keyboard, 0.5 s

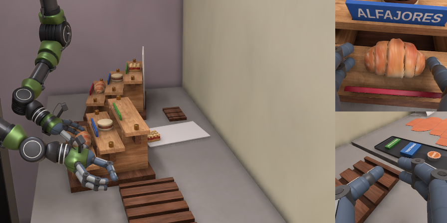R -165 610 1029, 78 26 -57, -59 0 -81, 21, tips 0 -20 145, 12 18 147, -12 19 147. L -305 647 1373, 75 60 28, 31 5 -95, 106, tips 0 62 146, 12 -61 147, -12 -61 147. Base. Camera 753, 0 37 93, 100 0 0

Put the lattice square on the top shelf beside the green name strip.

R> x1 L> a4 r57 k2 q3 j1
